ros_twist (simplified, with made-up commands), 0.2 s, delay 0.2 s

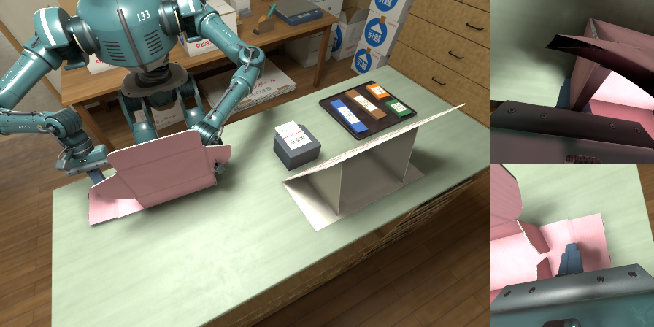R 501 -201 89, 35 0 -94, 2 -100 0, 0. L 465 116 26, -37 -4 -93, 4 -100 3, 9. Base. Camera 1021 106 695, -58 16 -80, 33 94 -6

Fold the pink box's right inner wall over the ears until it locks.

right_twist: {linear: {x: -0.016, y: -0.196, z: -0.087}, angular: {x: 0.02, y: 0.19, z: 0.01}}
right_gripper: {position: 0.000}
left_twist: {linear: {x: 0.000, y: 0.001, z: 0.000}, angular: {x: -0.08, y: 0.03, z: 0.00}}
left_gripper: {position: 0.000}
cmd_vel: {linear: {x: 0.000, y: 0.000}, angular: {z: 0.00}}
